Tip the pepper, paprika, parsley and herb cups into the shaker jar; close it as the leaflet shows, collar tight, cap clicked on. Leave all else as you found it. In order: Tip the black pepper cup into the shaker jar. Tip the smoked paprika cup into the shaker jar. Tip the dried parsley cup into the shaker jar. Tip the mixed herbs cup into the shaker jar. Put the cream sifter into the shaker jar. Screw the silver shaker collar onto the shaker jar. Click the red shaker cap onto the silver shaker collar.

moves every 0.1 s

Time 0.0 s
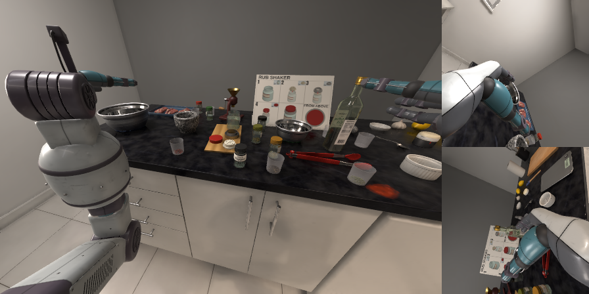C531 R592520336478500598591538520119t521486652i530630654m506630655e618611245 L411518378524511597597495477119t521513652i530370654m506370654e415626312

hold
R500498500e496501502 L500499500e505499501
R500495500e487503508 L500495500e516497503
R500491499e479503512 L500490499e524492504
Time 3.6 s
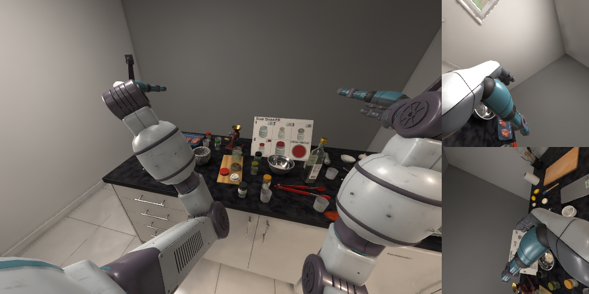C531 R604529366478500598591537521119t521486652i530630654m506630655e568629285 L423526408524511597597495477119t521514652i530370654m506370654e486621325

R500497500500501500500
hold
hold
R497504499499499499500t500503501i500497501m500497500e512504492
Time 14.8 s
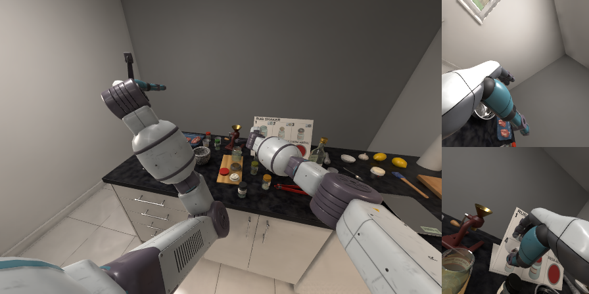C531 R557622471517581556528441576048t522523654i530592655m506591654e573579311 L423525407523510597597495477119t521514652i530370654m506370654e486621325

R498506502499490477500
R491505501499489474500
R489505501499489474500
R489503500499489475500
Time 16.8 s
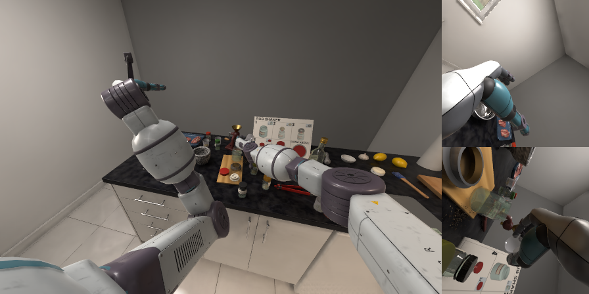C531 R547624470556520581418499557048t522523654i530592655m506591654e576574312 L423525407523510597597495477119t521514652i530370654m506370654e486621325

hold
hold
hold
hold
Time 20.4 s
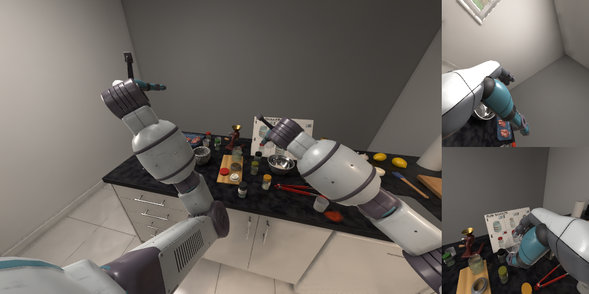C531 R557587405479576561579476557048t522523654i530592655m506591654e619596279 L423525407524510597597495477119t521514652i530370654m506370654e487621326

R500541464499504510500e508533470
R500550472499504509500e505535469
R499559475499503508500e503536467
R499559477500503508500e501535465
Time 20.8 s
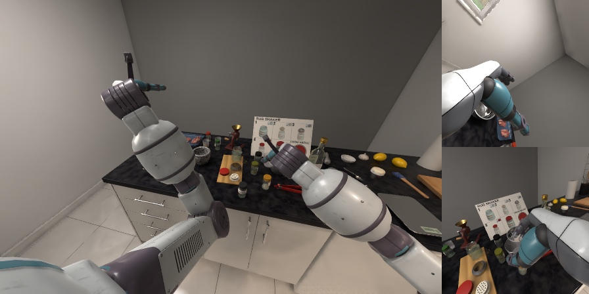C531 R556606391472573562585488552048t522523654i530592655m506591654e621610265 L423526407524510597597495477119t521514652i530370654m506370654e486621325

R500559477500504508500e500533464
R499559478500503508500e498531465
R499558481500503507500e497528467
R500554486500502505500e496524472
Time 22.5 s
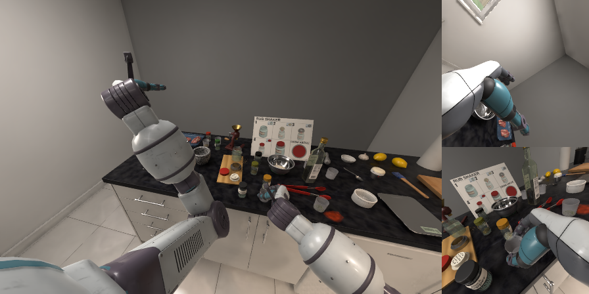C531 R556651380466568564588500547049t522522654i530592655m506591654e618631242 L423525407523510597597495477119t521514652i530370654m506370654e486621325

hold
Rt500499500i500502500m500502500
Rt500498500
Rt500496500i500503500m500503500
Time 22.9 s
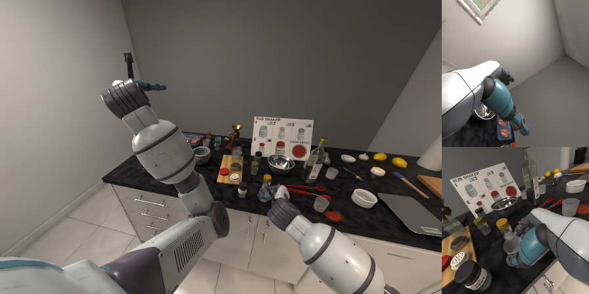C531 R556651380466568564588500547052t522521654i530594655m506593654e618631242 L423525407523510597597495477119t521514652i530370654m506370654e486621325

Rt500494500i500506500m500506500
Rt500496500m500506500
hold
Ri500501500 Lt500499500i500501500m500501500
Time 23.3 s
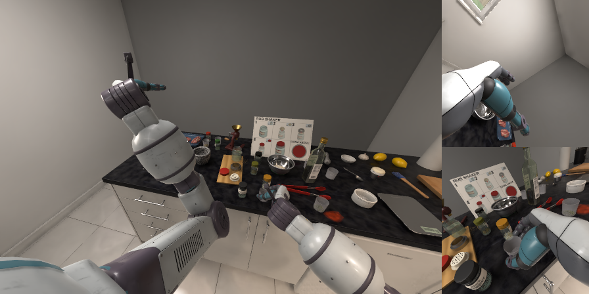C531 R556651380466568564588500547062t521517654i530599655m506599654e618631242 L423525407523510597597495477119t521514652i530370654m506370654e486621325

L502503501500502501500t500496501i500504501m500504500e489508498
L506508503500505504500t500493501i500507501m500508500e472521494
R499500500 L512518506500509509500t500491501i500509501m500510500e447539486
L519526510501514513500t500489500i500510500m500511500e421551476
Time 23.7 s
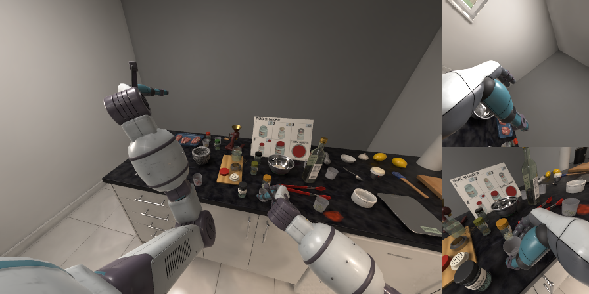C531 R555651380465568564588500547063t521516654i530599655m506599654e618631242 L427531409531513594595504468105t522505653i530380655m506379654e474629323

L525534513501519516500t500489500i500510500m500511500e402552466
L529537514501522518500t500494501i500502500m500502500e409542461
L532539514501524519500t500498500i500499500m500501500e428530462
L534539514502524520500t500498500i500502500m500502500e440520466
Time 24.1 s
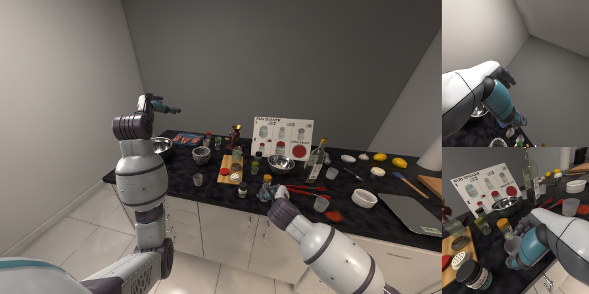C531 R556650380466568564588500547063t521516654i530599655m506599654e619631242 L440545414550522584580525445093t522497654i530384655m506384654e440647309

L535539515502524520500t500492500i500505500e442512471
L534539516502523519500t500477500i500515501m500509500e441504477
L532539516502523519500t499500500i500499500m500501500e440495484
L533540516501523519500i500499499m500501500
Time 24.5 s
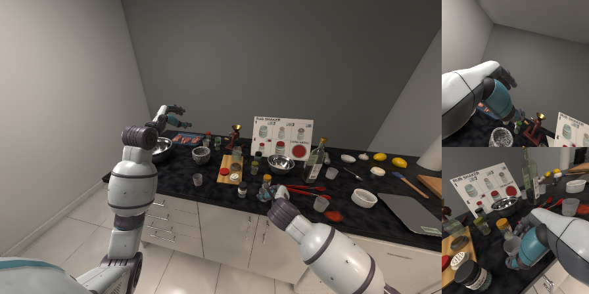C531 R556651380465568564588500547063t521516654i530599655m506599654e618631242 L457564420567540562542548423075t521486654i530392655m506390654e415649300

L534538516501524519500i500494499m500498500
L535538516501524519500t500506499m500499500
L535538516501523519500
L535538517501522519500
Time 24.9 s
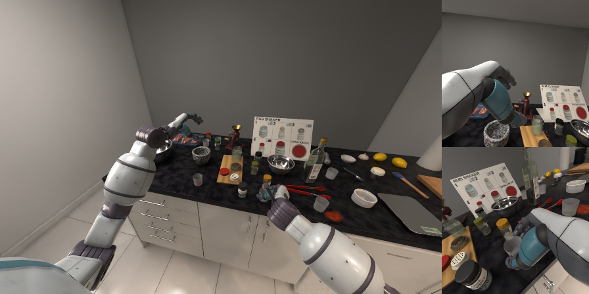C531 R556650380466568564588500547063t521516654i530599655m506599654e618631242 L473582426570560540500555417086t521495653i530388655m506389654e393638302

L535538517502523519500
L535538517501523519500e494471530
L535537516501522519500e512478533
L538537516501522519500e521479536
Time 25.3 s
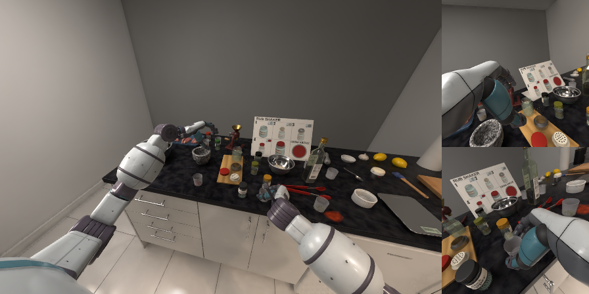C531 R556651380466568564588500547063t521516654i530599655m506599654e618631242 L487599431560578520458551425087t521496653i530388655m506389654e390626315

L538537516502523520500e526478538
L538538516501523520500
L538538516501522519500
L539537515501522519500
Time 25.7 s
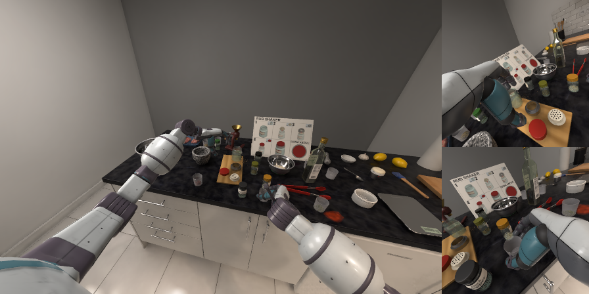C531 R555650380466568565588500547063t521516654i530599655m506599654e618631242 L503617437539592505424535446087t521496653i530388655m506389654e404616330

L540538515501521520500
L540538515502521520500
L537536513502520519500
L533532511502518517500
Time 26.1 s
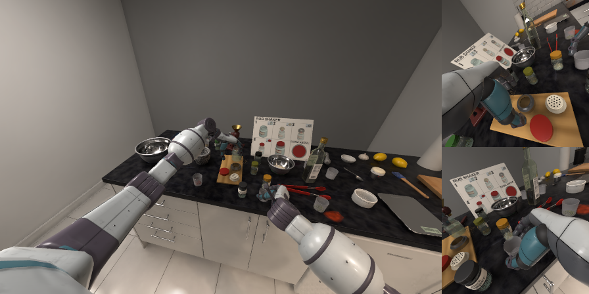C531 R555651380466568564588500547063t521516654i530599655m506599654e618631242 L518634443512599499404511474087t521496653i530388655m506389654e426605344

L526524508501514513500
L517516505501509509500
L508508503501505505500
L502503501
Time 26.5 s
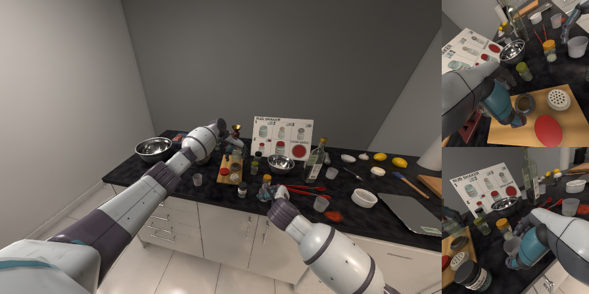C531 R555650380466568564588500547063t521516654i530599655m506599654e618631242 L524640445500600499401500486087t521496653i530388655m506389654e441597349

hold
hold
hold
L501504499
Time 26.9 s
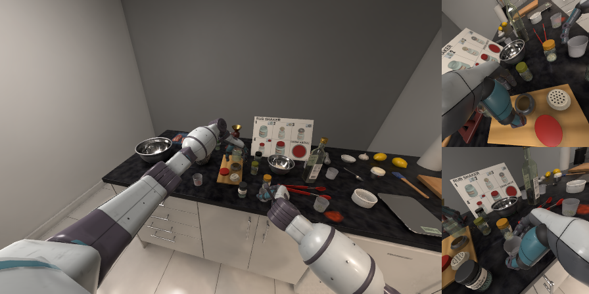C531 R555650380466568564588500547063t521516654i530599655m506599654e618631242 L524640445500600500401500486087t521496653i530388655m506389654e442597349

L501510497
L501517495
L501521495
L501523496
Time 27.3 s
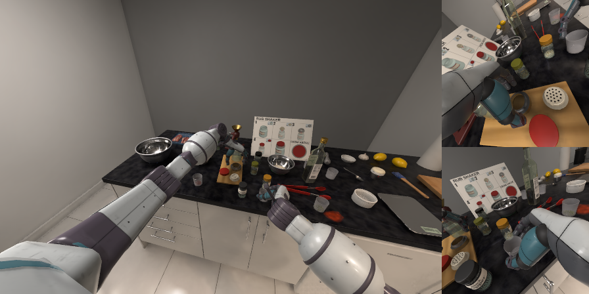C531 R555650380466568564588500547063t521516654i530599655m506599654e618631242 L524648443500600500401500486087t521496653i530388655m506389654e441601348

L501521498
L501517499
L500514500
L499513500
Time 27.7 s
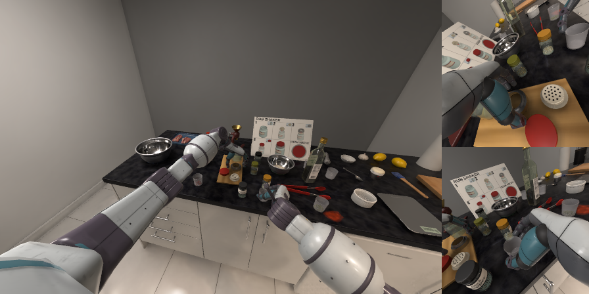C531 R556650380466568565588500547063t521516654i530599655m506599654e618631243 L525652443499600500401499486088t520497653i530388655m506389654e443603348

L499514500t501498501
L498514501
L498514501t503497501
Lt503496501
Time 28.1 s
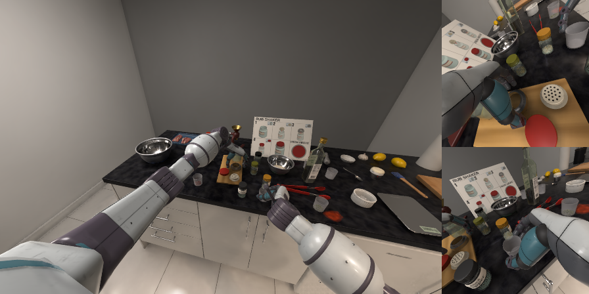C531 R555651380465568564588500547063t521516654i530599655m506599654e618631243 L525652443497600500401497486088t520497653i530388655m506389654e444602348

R500499503
Lt503496501
L498510500
L498506500t503496501
L499500500t504496501
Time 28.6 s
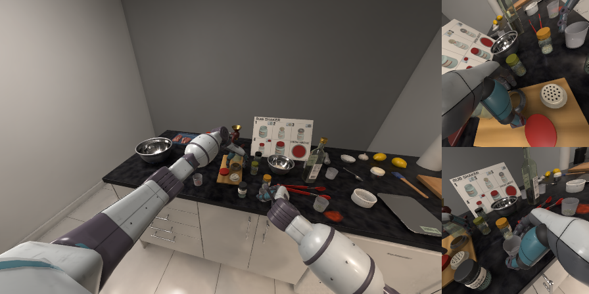C531 R555651380465568564588500547063t521516654i530599655m506599654e618631242 L525652443496600500401496486087t520496653i530388655m506389654e444602348

L499493499500501496500
L500490499500505497500
L500488500501509497500t501500500
L500493500500514498500t498502499
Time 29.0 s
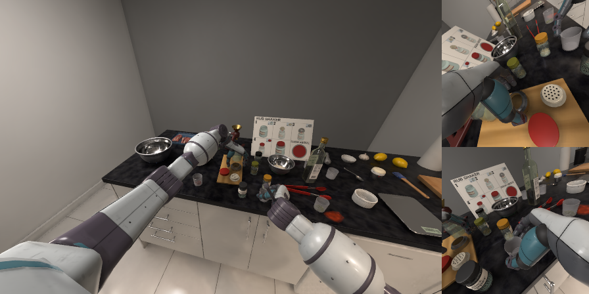C531 R556650380466568565588500547063t521516654i530599655m506599654e618631242 L525648442500600500400500494084t524493654i530388655m506389654e444600348

L499500500500516500500
L500504501500514500500
L499507501499510500500t499501500
L500510501499506500500
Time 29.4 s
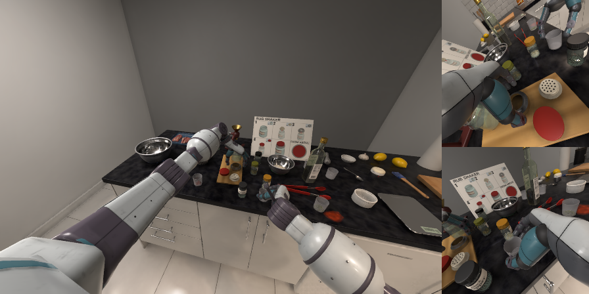C531 R555650380466568565588500547063t521516654i530599655m506599654e618631242 L524649442500600500401500514086t522495653i530388655m506389654e451594350

L500513500
L499513499
L500511499
L500507500
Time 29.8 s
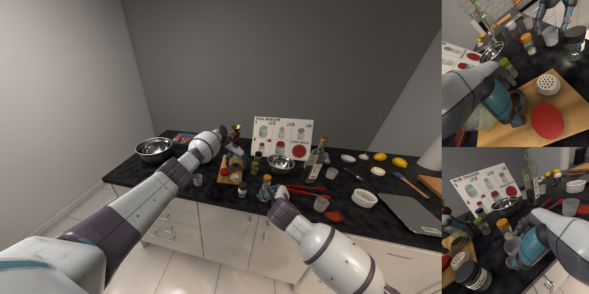C531 R555650380466568565588500547063t521516654i530599655m506599654e618631242 L524653442500600500401500516086t521495653i530388655m506389654e453594350

L500505500
L500503500
hold
hold
hold
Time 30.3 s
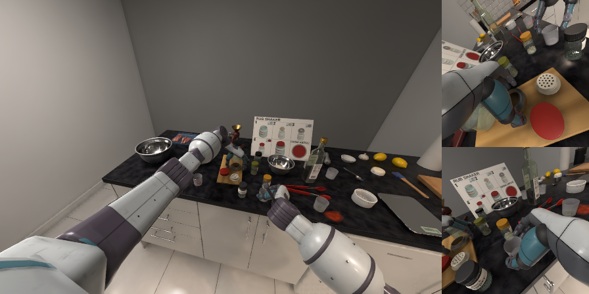C531 R555650380466568565588500547063t521516654i530599655m506599654e618631242 L524655442500600500401500516086t521495653i530388655m506389654e454594350

hold
hold
L500502500
hold
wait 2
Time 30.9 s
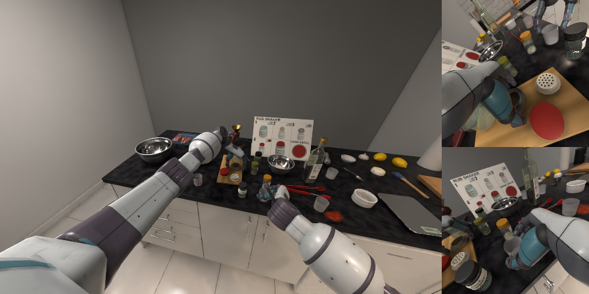C531 R555650380466568564588500547063t521516654i530599655m506599654e618631242 L524655442500600500401500516086t521495653i530388655m506389654e454594350

L500502501
L500503502501500500500
hold
hold
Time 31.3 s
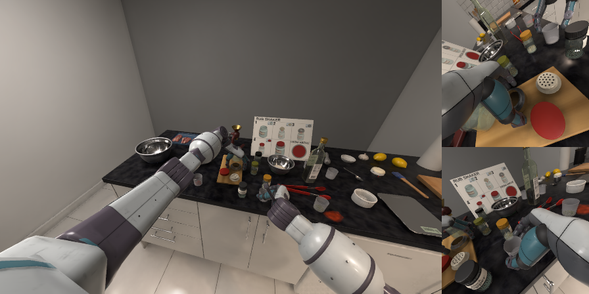C531 R555650380466568565588500547063t521516654i530599655m506599654e618631242 L524655443500600500401500516087t522495653i530388655m506389654e455594351

hold
L500499501t499498500i500502500m500502500
L500497500t499495500i500505500m500505500
L500497500t499491500i500508500m500509500
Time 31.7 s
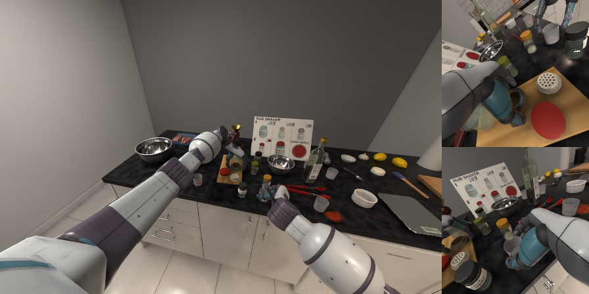C531 R555650380466568564588500547063t521516654i530599655m506599654e618631242 L524655443500600501401500516081t521493653i530392655m506392654e454594350

Lt500489500i500510500m500510500
Lt500489500i500511500m500511500
Lt500490500i500511500m500506500
Lt500502500i501500500m500501500
Lt500493499i500503499m500502499
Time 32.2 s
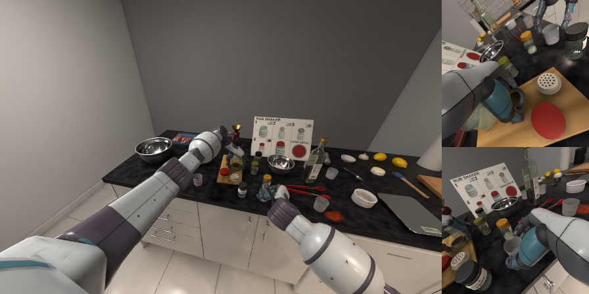C531 R555650380466568564588500547063t521516654i530599655m506599654e618631242 L524654443500600500401500516066t521487654i530401655m506400655e454594350

L500500500t501483498i500508499m500505499
L500498500t502471496i499517498m500509498
L500493500t503465494i499521497m500512498
L501486500500496500500
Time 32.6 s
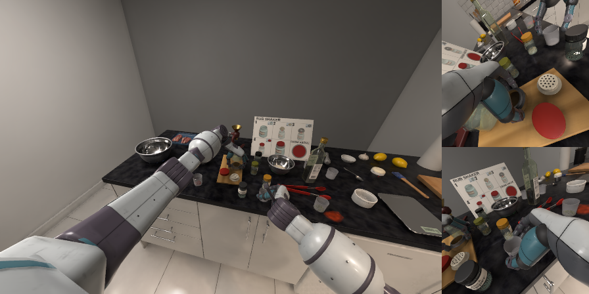C531 R555650380466568564588500547063t521516654i530599655m506599654e618631242 L524653443500600500401500516063t522484653i530402654m505400654e454593350

L503479500500492500500t502464493i499524496m501515497
L504473500500486500500t502464492e479506498
L506470502500480500500e476506498
L510473503500477500500
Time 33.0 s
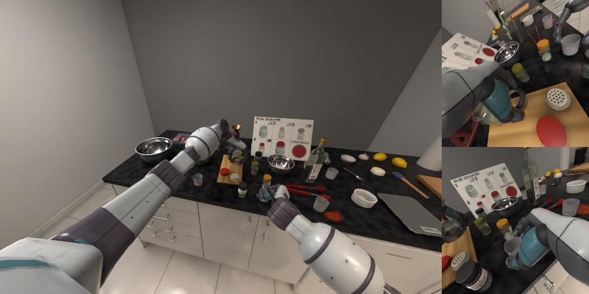C531 R556650380466568565588500547063t521516654i530599655m506599654e618631242 L527641444499600501400499491062t521484653i530402654m506401654e446596350

L513483503499475500500
L516491505500474500500
L517496507501474500500
L518500507501474500500
